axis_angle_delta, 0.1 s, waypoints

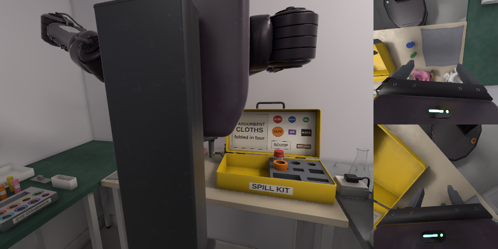R 357 23 132, 0 0 -100, -69 72 0, 60. L 419 313 311, 0 0 -100, 26 97 0, 110. Base. Camera -410 -133 450, 94 27 -22, 27 -96 -5

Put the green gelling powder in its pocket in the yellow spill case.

right position: -0.2 1.0 -0.1; rotation: 0.98 0.14 0.15 0.3
left position: 0.1 -0.2 0.1; rotation: 0.98 -0.05 -0.20 0.1
